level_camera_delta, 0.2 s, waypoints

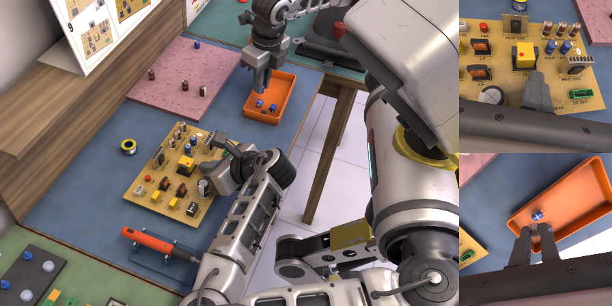R 96 699 800, -1 100 0, 69 1 73, 14. L -29 746 587, -61 62 50, 63 0 78, 0. Base. Camera 1535, 2 76 64, 100 -3 0

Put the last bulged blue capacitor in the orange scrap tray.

R528503523501471499486 L500512499497500497500 B500500500
